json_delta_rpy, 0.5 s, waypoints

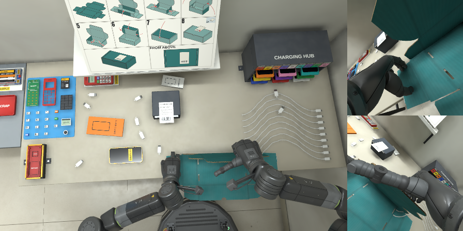R 480 -110 1016, 0 0 -100, 98 19 0, 20, tips 122 1 32, 20 36 104, 6 36 100, -10 33 97, -21 34 88. L 450 118 837, 0 0 -100, -100 6 0, 58, tips 15 -10 124, 24 -85 125, 6 -82 125, -10 -41 66, -21 -39 60. Base. Camera 421 124 1984, 22 -1 -98, -6 -100 0

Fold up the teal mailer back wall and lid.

{"right": {"position": {"x": -52.4, "y": 2.3, "z": -65.9}, "rotation": {"roll": -0.2, "pitch": 0.0, "yaw": -0.4}, "grip": 0.17, "thumb": {"thumb_x": 0.3, "thumb_y": -0.3, "thumb_z": -0.2}, "index": {"index_x": -0.4, "index_y": -6.7, "index_z": -2.3}, "middle": {"middle_x": 0.0, "middle_y": -0.1, "middle_z": -0.1}, "ring": {"ring_x": 0.0, "ring_y": 0.0, "ring_z": 0.1}, "little": {"little_x": 3.0, "little_y": 3.7, "little_z": 1.5}}, "left": {"position": {"x": -2.7, "y": 1.6, "z": -12.0}, "rotation": {"roll": 0.1, "pitch": 1.5, "yaw": -0.2}, "grip": 0.60, "thumb": {"thumb_x": 0.3, "thumb_y": -3.4, "thumb_z": 0.8}, "index": {"index_x": 0.0, "index_y": 2.0, "index_z": 1.0}, "middle": {"middle_x": 0.3, "middle_y": 0.0, "middle_z": 1.1}, "ring": {"ring_x": -0.1, "ring_y": -0.3, "ring_z": 0.1}, "little": {"little_x": 0.3, "little_y": 0.0, "little_z": 0.1}}, "base": {"forward": 0.0, "left": -0.7, "turn_left": 0.0}}
